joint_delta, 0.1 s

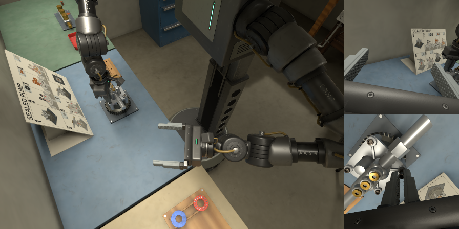R joints 100 -2 -129 85 -52 13 -155, 530 -41 133, 0 0 -100, 46 89 0, 9. L joints -29 77 -9 133 19 -3 -127, 457 332 304, 84 -54 -7, -55 -84 -5, 110. Torso joints 871. Base. Camera 553 571 868, -26 -47 -84, -88 48 1

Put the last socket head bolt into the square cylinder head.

R494498497495503497498491 B500500500
